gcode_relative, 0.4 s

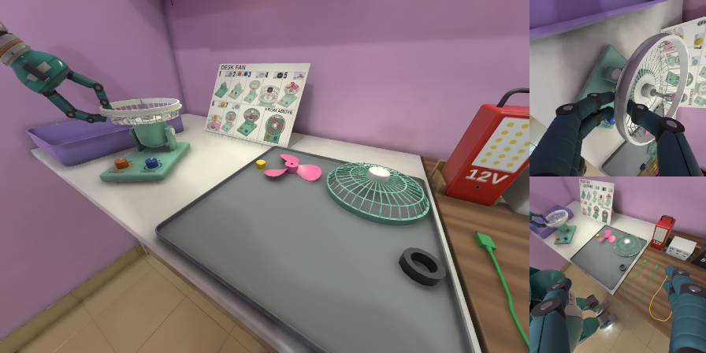R 308 -188 426, 39 63 -67, 79 -60 -11, 126, tips 0 -75 146, 12 74 147, -12 74 147. L 200 713 152, 58 -8 -81, 80 -15 59, 10, tips 0 15 145, 12 -12 146, -12 -12 145. Base. Head 46 32. Camera 170 64 257, 59 61 -53, 72 -70 0

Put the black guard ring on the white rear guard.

T2 G91 G1 X3.3 Y-2.8 Z28.1 A0.0 B0.0 C0.0 S80.3
T2 M100 (thumb) 0.0 23.8 1.0
T2 M100 (index) 0.0 -25.0 1.3
T2 M100 (middle) 0.0 -25.5 1.3
